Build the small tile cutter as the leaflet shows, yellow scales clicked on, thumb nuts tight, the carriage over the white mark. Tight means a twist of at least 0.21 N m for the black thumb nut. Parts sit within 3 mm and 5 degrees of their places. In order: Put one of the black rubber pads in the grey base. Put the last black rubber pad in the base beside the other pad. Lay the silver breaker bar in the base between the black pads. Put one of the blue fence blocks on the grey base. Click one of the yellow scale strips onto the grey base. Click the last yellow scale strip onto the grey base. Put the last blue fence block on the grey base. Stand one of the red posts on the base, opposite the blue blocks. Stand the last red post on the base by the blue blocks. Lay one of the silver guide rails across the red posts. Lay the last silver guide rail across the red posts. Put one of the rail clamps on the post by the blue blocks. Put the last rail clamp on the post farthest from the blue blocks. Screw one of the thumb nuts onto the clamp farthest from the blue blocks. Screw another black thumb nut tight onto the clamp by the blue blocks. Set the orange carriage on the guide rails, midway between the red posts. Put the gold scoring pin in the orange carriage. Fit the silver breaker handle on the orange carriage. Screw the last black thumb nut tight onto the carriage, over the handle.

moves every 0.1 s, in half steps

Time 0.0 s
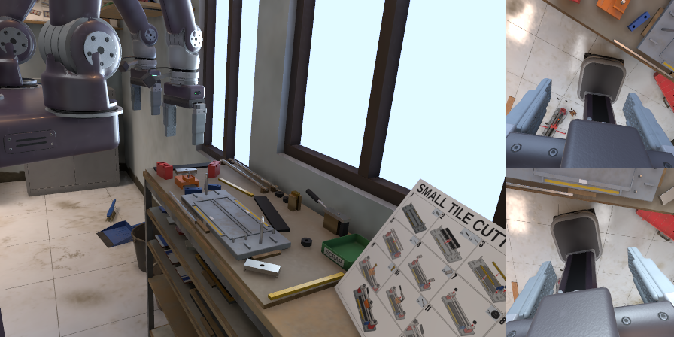C518 R460555473500600500575500434094e442437446 L416554549499600499576500435094e386443517

R498498499 L498498499
B504501495
B515502483
R500500500 B529503466
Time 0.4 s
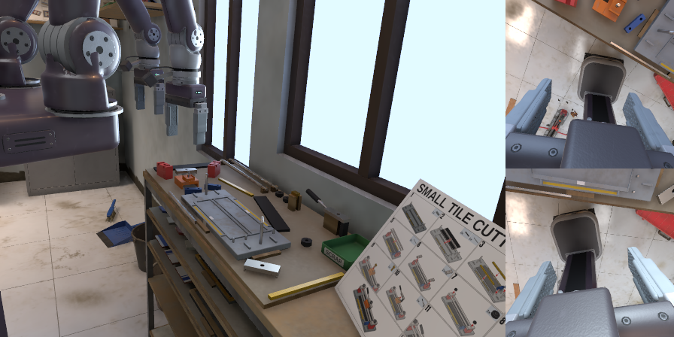C518 R462555472500600500573500432094e443437447 L420554550500600500574500432094e389443519

B542504451
B550505441
B555505435
L501500498 B555504436
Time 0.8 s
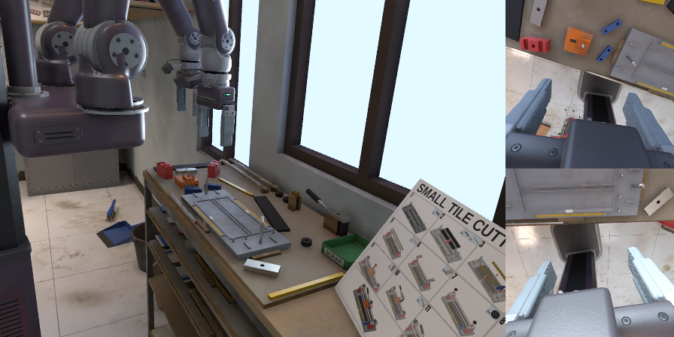C518 R481555476500600500560500420094e455437452 L453555560499600499561500421094e413444532

B550504441
B540504452
B527503467
B513501485
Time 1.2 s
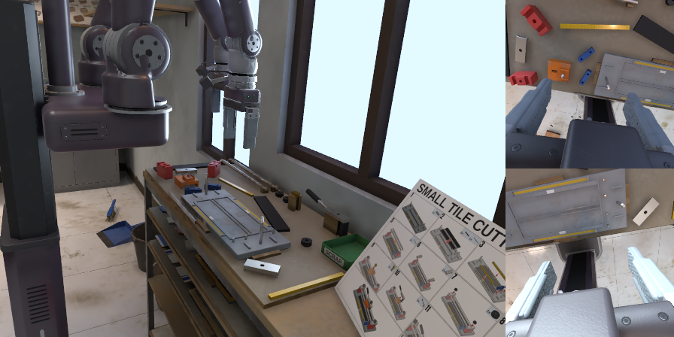C518 R494556475499600500550500413094e466437454 L477555562499600499550500414094e436443540

hold
hold
hold
hold
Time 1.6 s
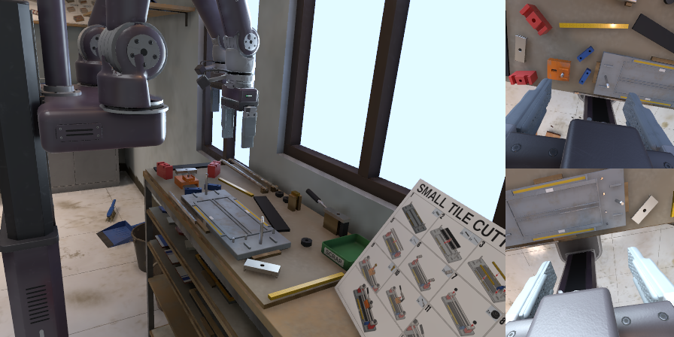C518 R493555474500600500550500413094e467437455 L475554561499600500550500414094e437443540

hold
hold
hold
hold
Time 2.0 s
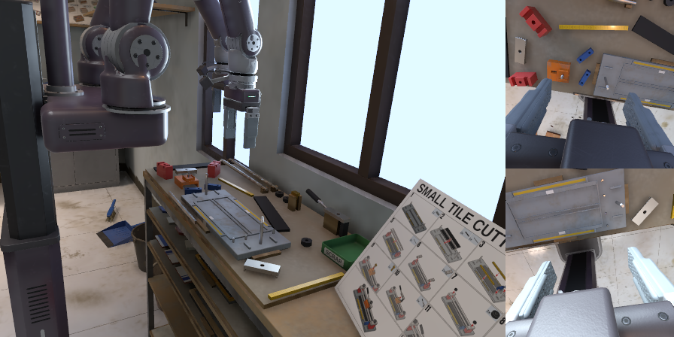C518 R494555475500600500550500413094e467437455 L476554561499600499550500414094e437443540

hold
hold
R500502500 L500502500
R500512500e500512500 L500512500e500512500
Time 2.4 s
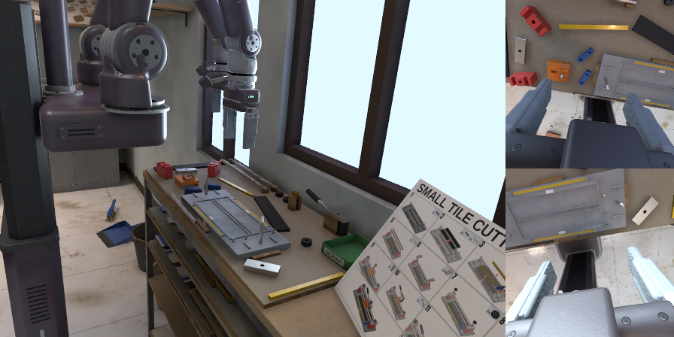C518 R494556475500600500550500413094e467437455 L476555561499600499550500414094e437444540

R498524499e498526499 L498524499e500528500
R497538498e500540500 L497538498e500540500
R498548499e505546503 L497548498e503546502
R498554499e508550507 L498552499e505550503
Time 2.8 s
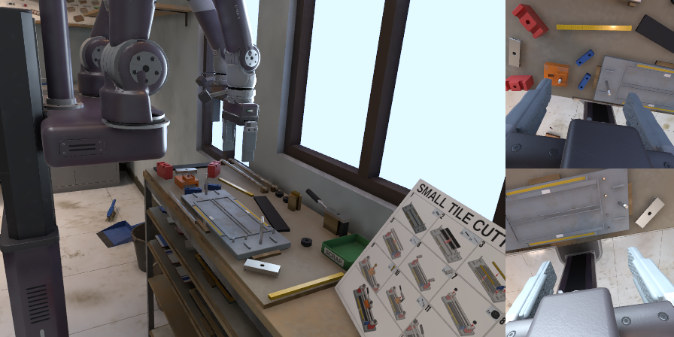C518 R493565475500600500550500413094e468445455 L476564561499600499550500414094e438451540

R500546500e503546502 L500546500e502546501
R498542499e500544500 L498544499e500544500
R497540498e498542499 L497542498e500542500
R497540498e498542499 L497538498e500542500
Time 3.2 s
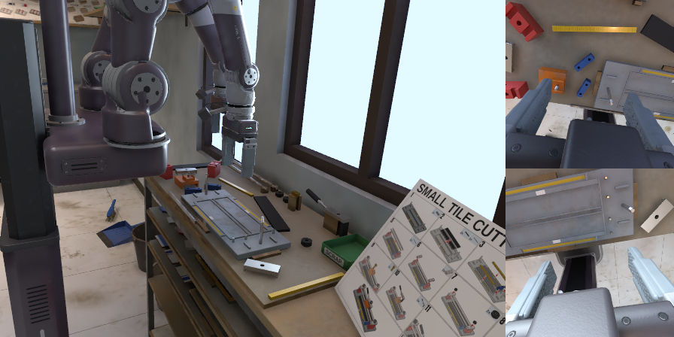C518 R493574475500600500550500413094e469454456 L476574561499600499550500414094e438461541

R498538499e500542500 L498538499e500542500
R500540500e502542501 L498540499e500544500
R500542500e500544500 L498542499e500544500
R498538499e495542497 L498536499e497540498
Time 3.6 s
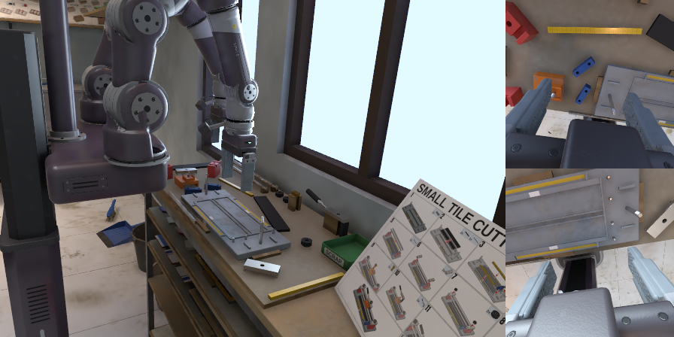C518 R494583475500600500550500413094e469463456 L476583561499600499550500414094e438470541

R497526498e491534492 L498526499e493534496
R498510499
hold
hold
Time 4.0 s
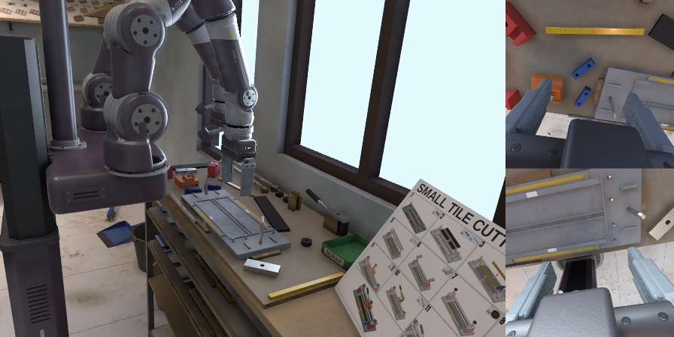C518 R494585475500600500550500413094e467467455 L476585561499600499550500414094e437474540

hold
hold
R505506516500488500500 L486502517
R513512537500476500500 L472506537
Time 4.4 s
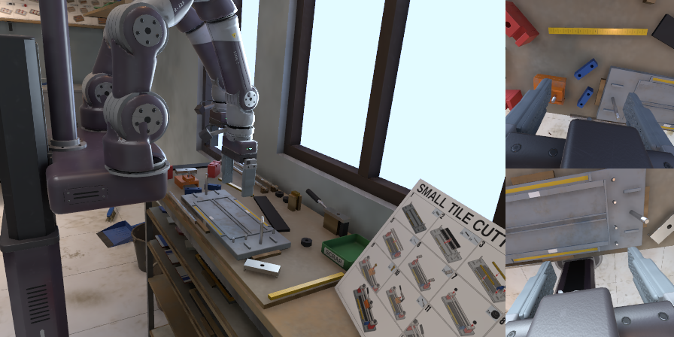C518 R495587477500600500555500416094e468468456 L474585564499600499550500414094e437474541

R521520560500462500500 L458512561500502500500
R527524578501452498500 L448514576
R531528587501446498500 L441516584500502500500
R532528589503444499500 L440516585502502501500
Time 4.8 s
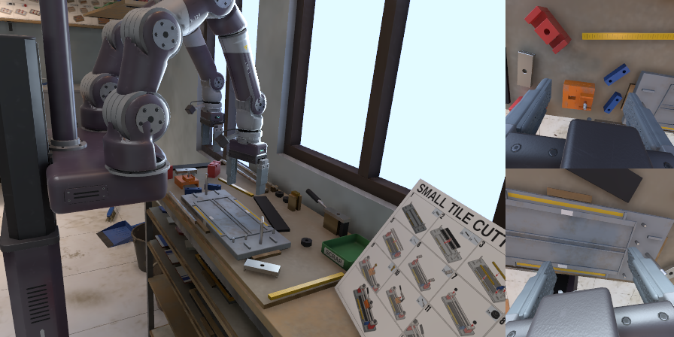C518 R501592493500600499580500440094e474474467 L464588580500600498549499413094e433476550

R534528590503442499500 L437516586502504501500
R535528589503442499500 L439514587
R534528590501442498500 L439516587502502501500
R534530590501444498500 L439516587
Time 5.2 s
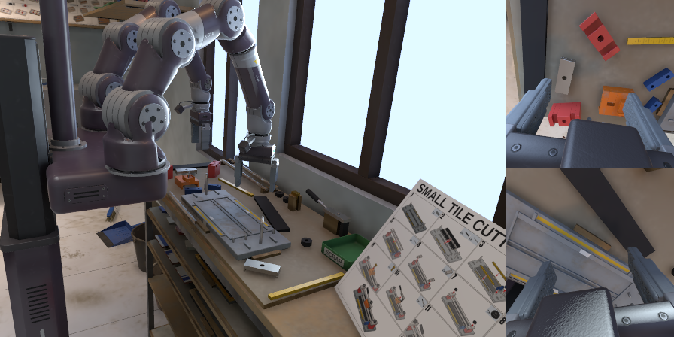C518 R508598512500600499597500477094e480485479 L451592598500600498547498412094e427479561

R535528589503444499500 L439514587502502501500
R533526583503446499500 L442514582
R527524573503452499500 L448512572503504502500
R524520559503460499500 L456510560
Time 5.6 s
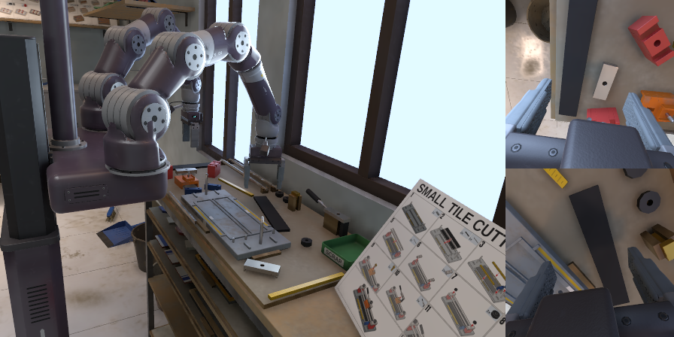C518 R514604530499600499599501514094e484497490 L440595614500600498545499411094e421485571

R518512540503474499500 L470506541
R511506525503484499500 L483502522
R504502509 L492498509503500499500
hold
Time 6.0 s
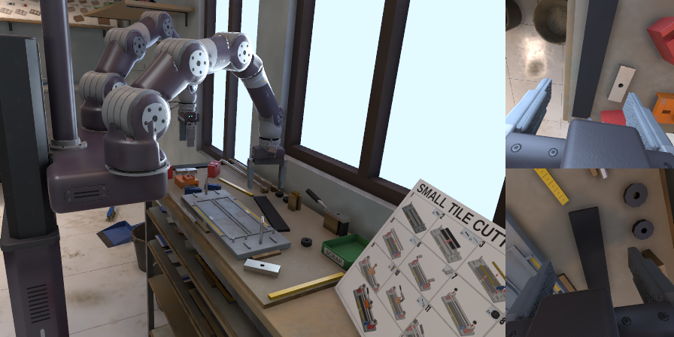C518 R516605534499600500597501524094e485502493 L436596619500600499545499411094e419487575

R499498497501500498500
hold
hold
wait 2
R500498496 L500496496
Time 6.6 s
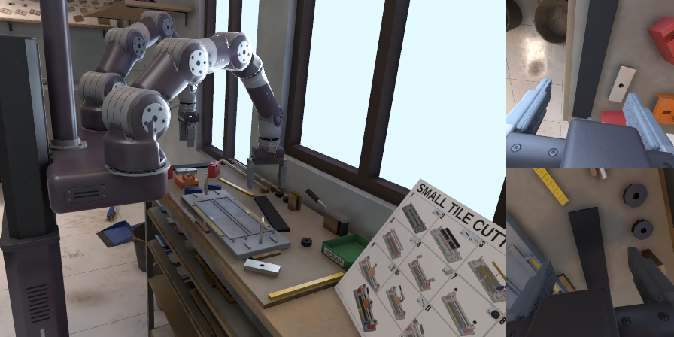C518 R516605534500600500597500524094e485502493 L436596619500600499545500411094e419487575

R500496496 L498496495
L498496495
hold
hold
R501516487500500500472 L479508488500500500472
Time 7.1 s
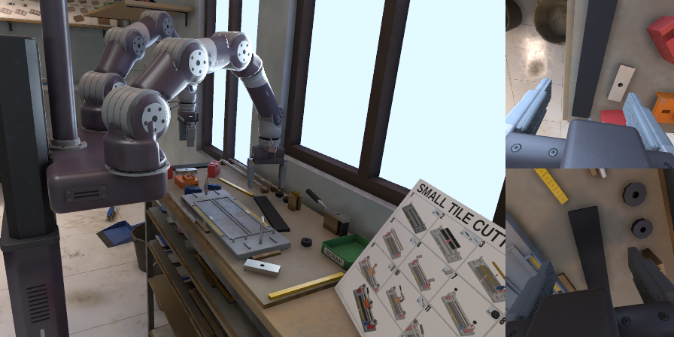C518 R516605534500600500597500524094e485502493 L436596619500600499545500411094e419487574

R504536477 L458522476
R503548474 L440542468
R502550480 L433558464
R502544488 L441570466
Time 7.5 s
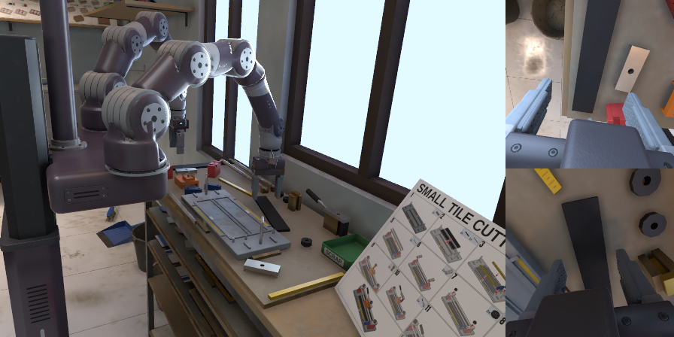C518 R517614530500600500597500524066e487507493 L425604613500600499545499411079e414489576

R501536494 L457572475
R501522498 L477566484
R499512497 L491552492
L498532496
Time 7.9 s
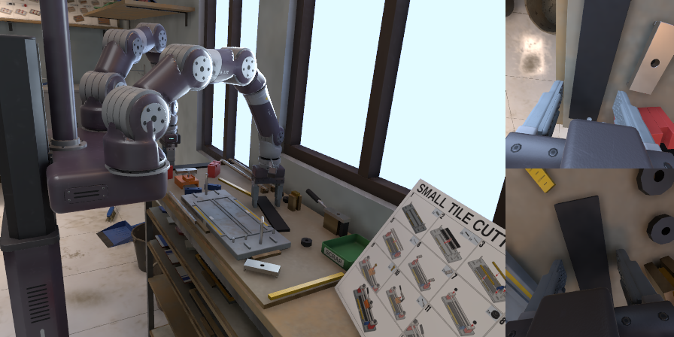C518 R517620530500600500597500524066e488511494 L420619610500600499545499411066e412497581

L499514497
L499504497
hold
hold
hold
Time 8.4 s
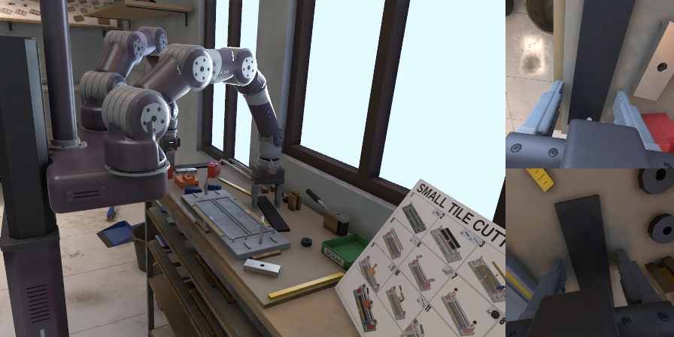C518 R517620530500600500597500524066e488511494 L420621610500600499545499411066e413499582

R499498497500500500460
R499498497500500500460
R499498497500500500460
R499500497502500501490
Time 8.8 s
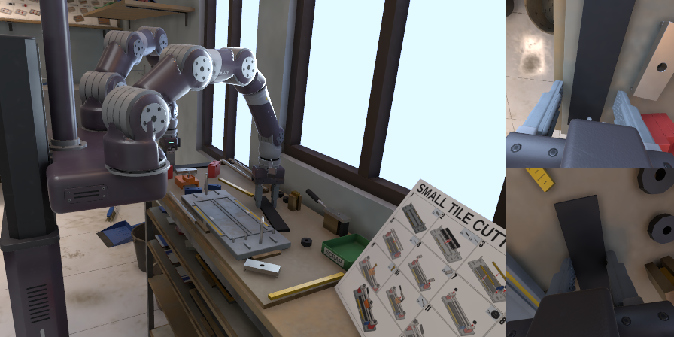C518 R517620530500600500597500524041e488511494 L420621610500600499545499411066e413499582

R499488497500500500490
R499472497500500500490
R493456496502498501500
R480452486500494500500
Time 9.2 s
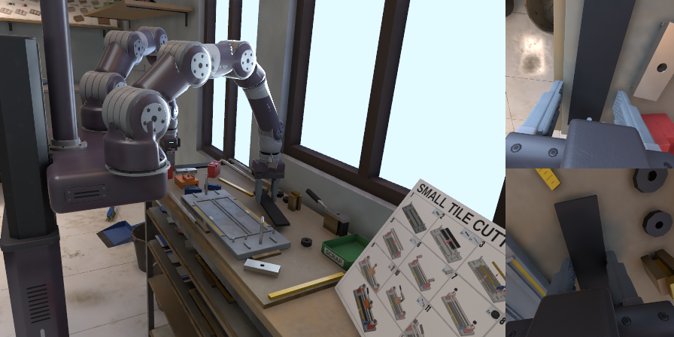C518 R516614529500600500597500525041e487507493 L420621610500600499545499411066e413499582

R460458473500488500500
R439472458500482500500
R423482449499480502500
R418490446499478502500
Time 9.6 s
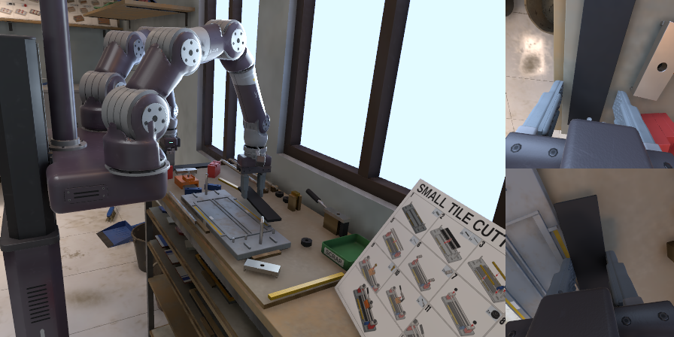C518 R503609521500600501593499537041e481496489 L420621610500600499545499411066e413499582

R425494450499478502500
R435496456497482501500
R453496466497486501500
R471494479499492502500
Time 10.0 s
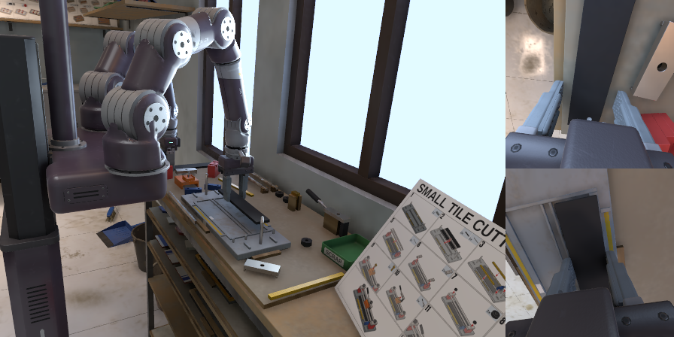C518 R491608513500600500588500548041e474490486 L420621610500600499545499411066e413499582

R486494488499496502500
R494496494500498500500
hold
hold
hold
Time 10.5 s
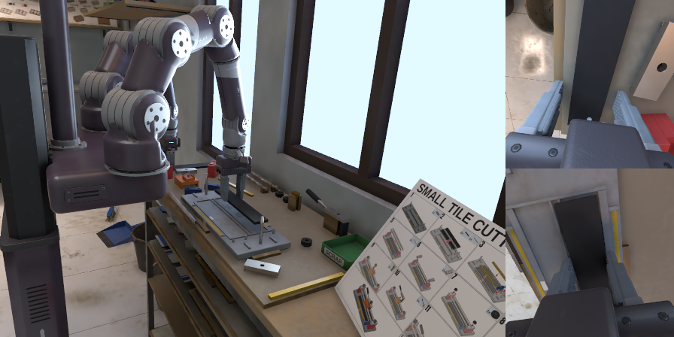C518 R490608512500600500587500549041e474489486 L420621610500600499545499411066e413499582

R500514500503500502500
R499528502505502503500
R497528501
R499516497502500501500
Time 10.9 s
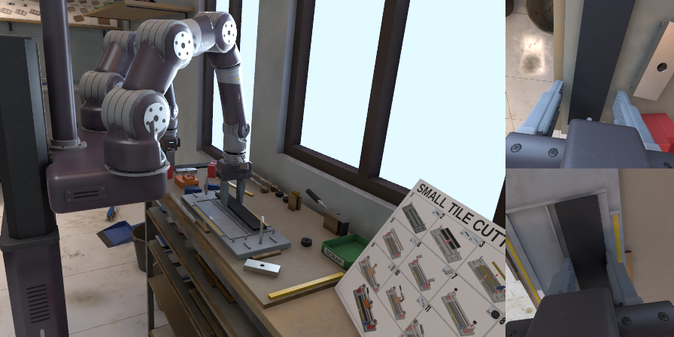C518 R490613513498600502587501549041e475492487 L420621610500600499545499411066e413499582

R501506494
R502502492
R501504494497500498500
R500508496495500497500
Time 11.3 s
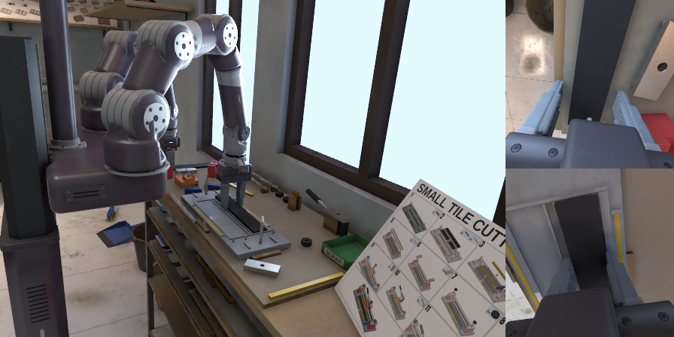C518 R490614512499600502587500549041e476494488 L419621610500600499545499411066e413499582

R500506496
hold
hold
R500502496500500500512 L499498497500500500460
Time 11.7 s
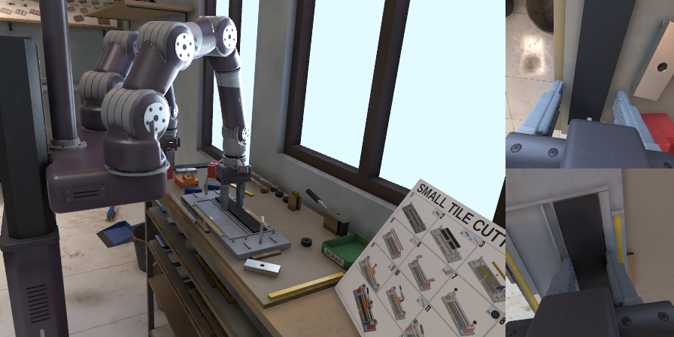C518 R490615512500600500587500549041e476494488 L420621610500600499545499411066e413499582

L499498497500500500460
L499498497500500500460
L501498498500500500490
R501490494 L501486498500500500490
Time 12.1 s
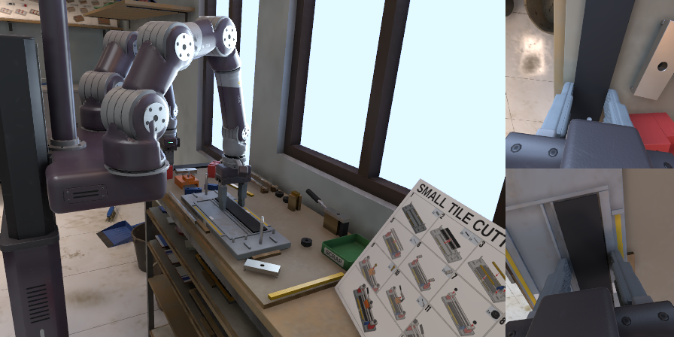C518 R491615512500600500587500549053e476494488 L419621610500600499545499411041e413499582

R504468489500504500500 L501468498500500500490
R516450472500514500500 L503444490500502500500
R529444445500528500500 L506422481500506500500
R543448423500538500500 L515410465500514500500
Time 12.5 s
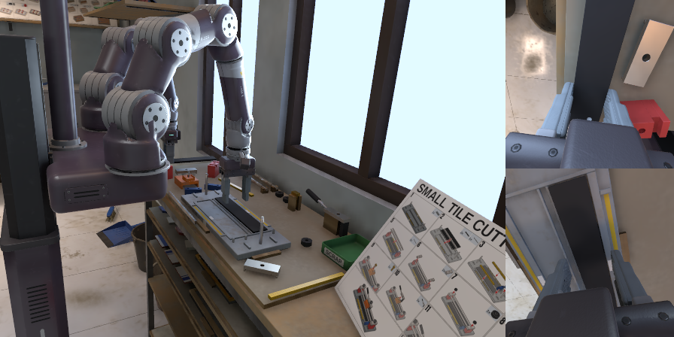C518 R494606507500600500592500540053e476487482 L420611608500600499544500410041e412491577

R552454412500546500500 L525410448500522500500
R556464405497550501500 L533420434500528500500
R555470403497550501500 L539432423498532499500
R558474402498552499500 L543444416497536501500
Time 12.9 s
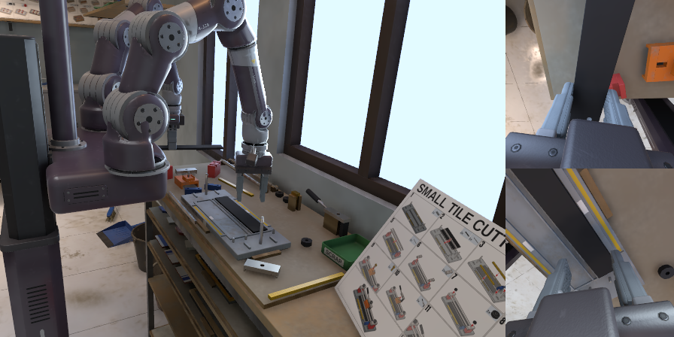C518 R505599488499600501600501507053e481480468 L427594596500600500526500403041e414476563

R558476402498552499500 L545456413497538501500
R557480399498552499500 L546464411498538499500
R557484399498552499500 L545472408498536499500
R560488398498554499500 L545480408498538499500
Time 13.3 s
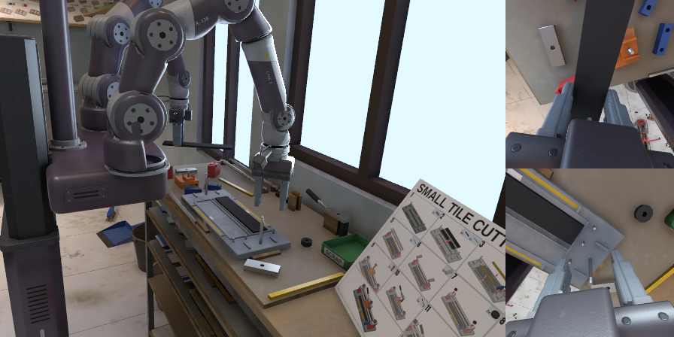C518 R518594468499600501595501469053e486477454 L437586578499600500499500400041e417469548

R560492398497554501500 L546486411498538499500
R560498398496552500500 L546490411497538498500
R557502399497552498500 L546492411497538498500
R556510401497552498500 L544498410497538498500
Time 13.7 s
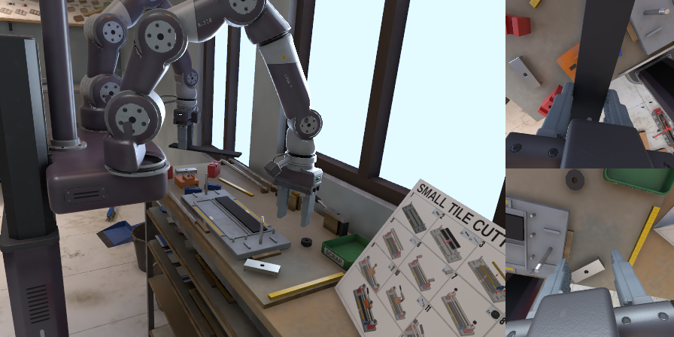C518 R530594448499600501577501436053e492479443 L447584560498600501472500404041e420466538

R555518403498552499500 L544502410497538498500
R548530415498546499500 L544506410497538498500
R539542432498536499500 L544510410498538499500
R525542457497522498500 L543516412498538499500
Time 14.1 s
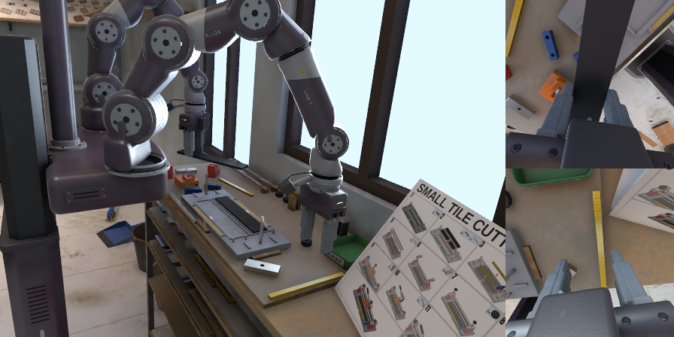C518 R541600430499600501552502415053e501487433 L456585542498600501447500415041e426467530

R512532479497510498500 L543522412497538498500
R501518494498504499500 L543528412497538498500
R498508499 L542534414497538498500
L541544415497536498500
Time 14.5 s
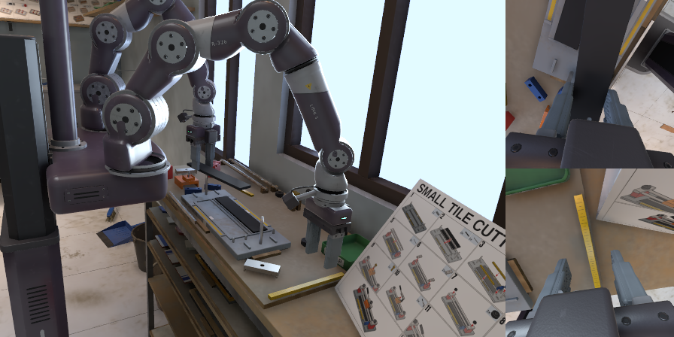C518 R543605427499600500548501412053e504491431 L466591525498600501426499433041e436472521

L539554423497534498500
R497498501 L530558439497528498500
L519558458497518498500
L509548475498510496500
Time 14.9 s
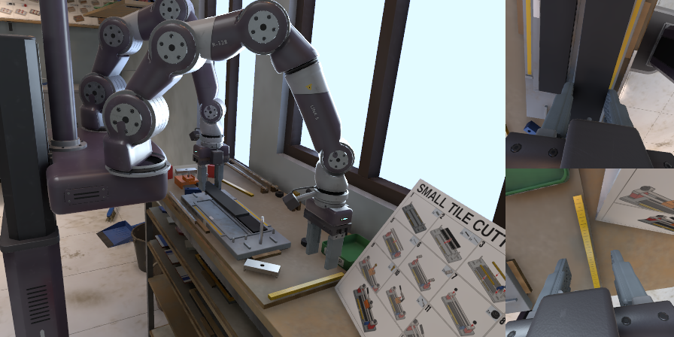C518 R543605427499600500548500412053e504491431 L473603512498600501414499448041e447481514

L501534489
L499518497
hold
L498500499500500500500
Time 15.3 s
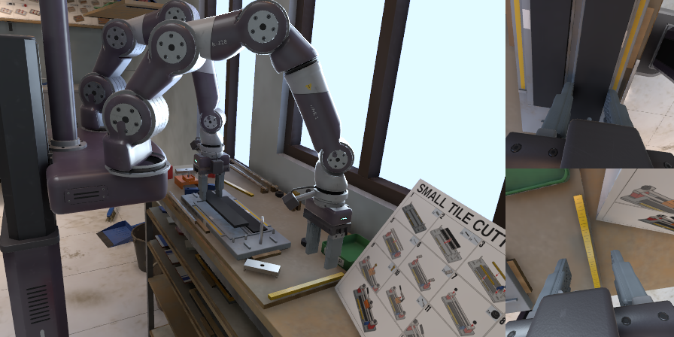C518 R543605427499600500548500412053e504491431 L474608511499600500413500450041e450485513

hold
hold
hold
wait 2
R495496504 L495498504
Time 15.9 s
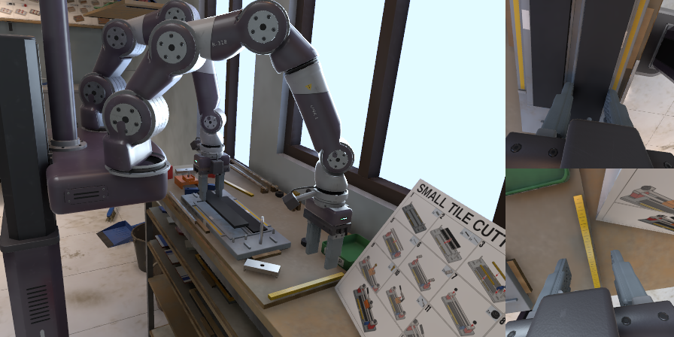C518 R543605427499600500548500412053e504491431 L474608510499600500413499450041e450485512

hold
hold
R497498501
hold
R497500501501500498481 L497500501
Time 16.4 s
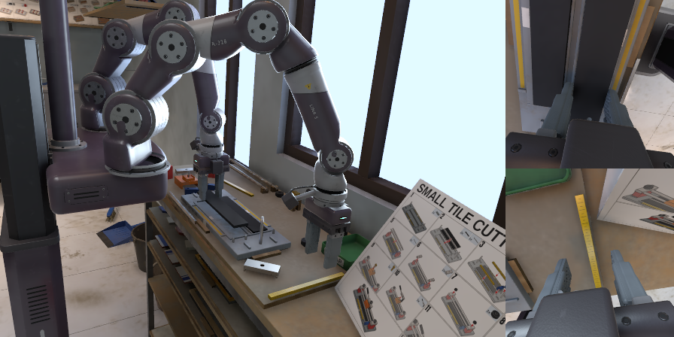C518 R542605428499600500548500412053e503491432 L473608511499600500413499450041e450485513

R497516501 L496514502502500501500
R497534501498500499500 L496528507505502503500
R499546502 L497528505
R499550502 L499520502
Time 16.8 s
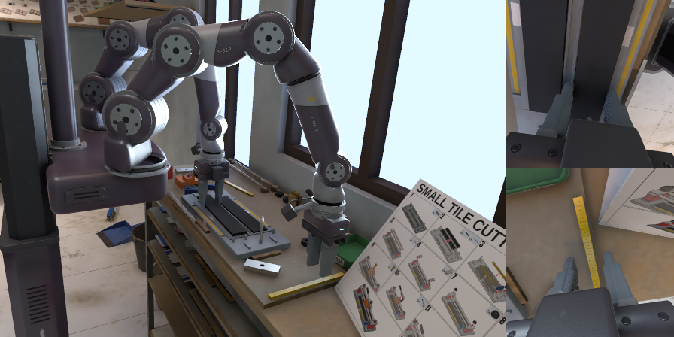C518 R543613428500600500548500412034e506495431 L473614512497600503413499451041e453489512

R497544501 L499508497
R497534501 L499502493
R497520501 L498506495497500498500
R497510501 L498510499495500497500
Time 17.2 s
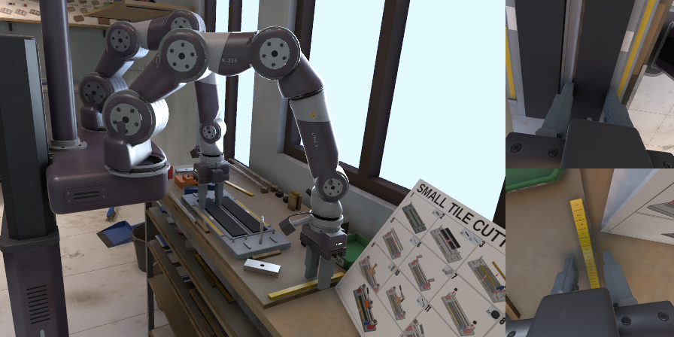C518 R542619428500600500548500412034e509501431 L473615511499600501413499450041e454490512

L499508502497500498500
hold
hold
hold
L497502501500500500512
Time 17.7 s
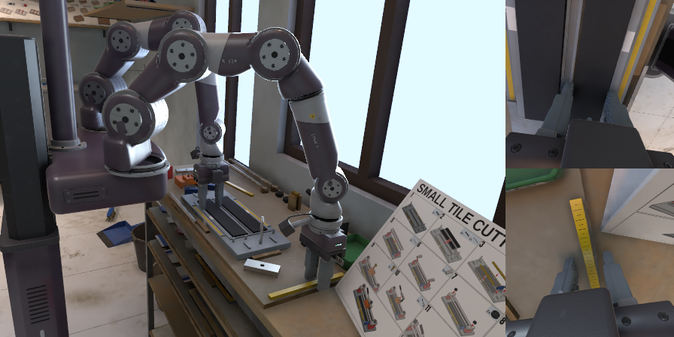C518 R542620428500600500548500412034e510502431 L473616511499600500413499450041e454491512

hold
hold
hold
L497500501
L496482500
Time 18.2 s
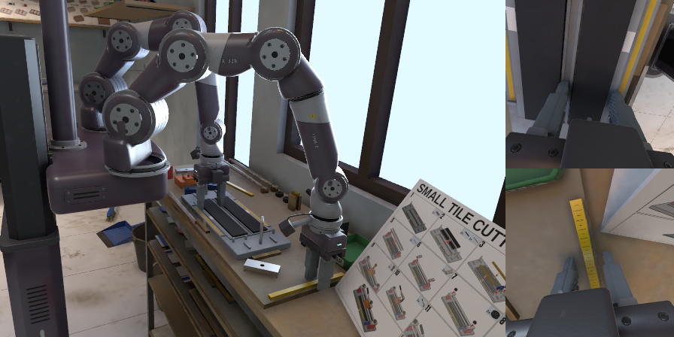C518 R542620428500600500548500412034e509502431 L474616511499600500413499451053e454491512

L490460497
L472444489
L452440480
L441448474
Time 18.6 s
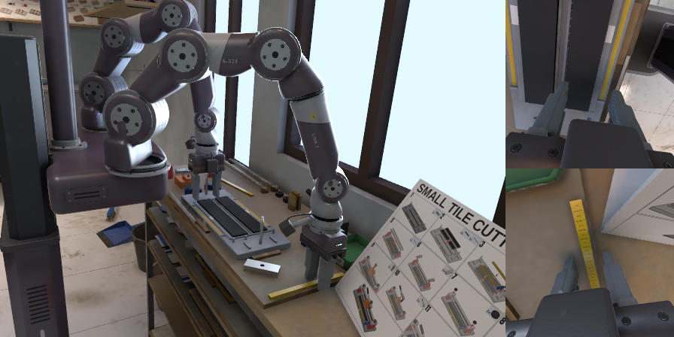C518 R542620428500600500548500412034e509502431 L469606508500600500413500450053e447482511

L441462474
Re498500499 L455478479e476474486
L470488488
L485494494
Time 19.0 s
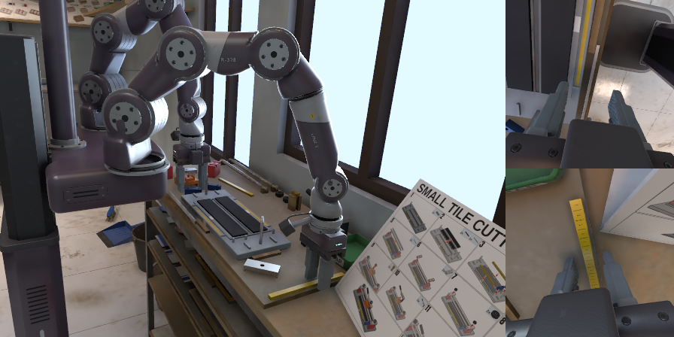C518 R542620428500600500548500412034e509502431 L460600504500600500413500450053e440476508

hold
hold
hold
L485504522500500500475
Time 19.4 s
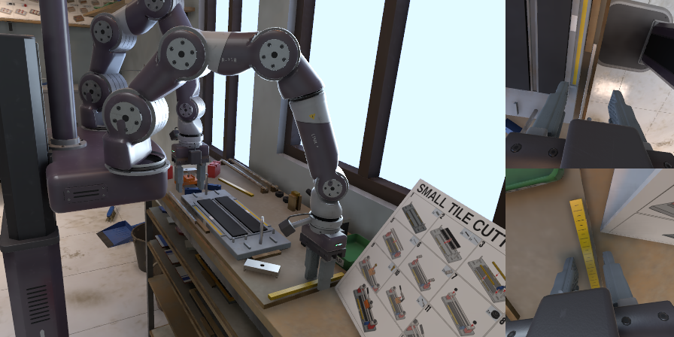C518 R542620428500600500548500412034e509502431 L459600503499600500413499451053e440476508

L472508546
L458516570
L452522585
L447528594
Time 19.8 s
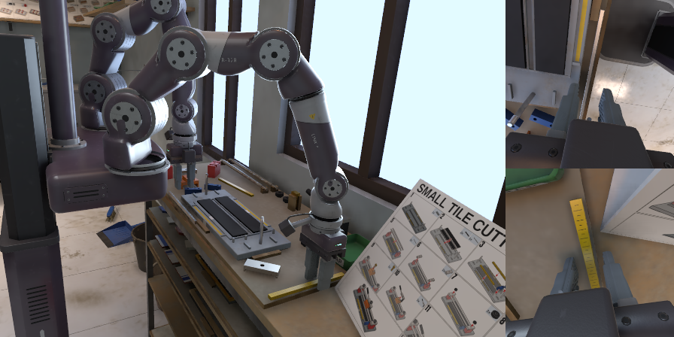C518 R542620428500600500548500412034e509502431 L452603516499600500413499451028e441477516

Re498500499 L445534593e513528583
L454542582e510540584
L464548567e516548573
L474552538
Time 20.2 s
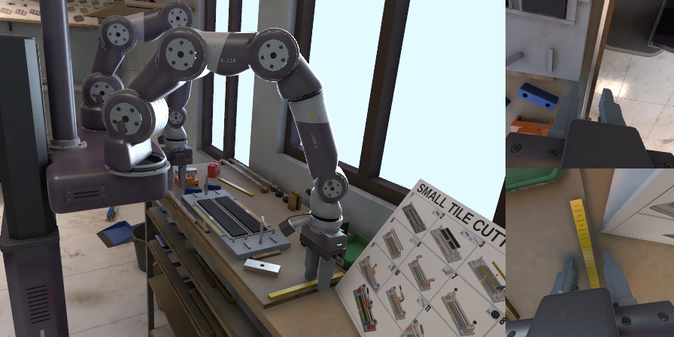C518 R542620428500600500548500412034e509502431 L442612533499600498413499451028e444485534

L488548514
L496534502
L497516501
L497504501
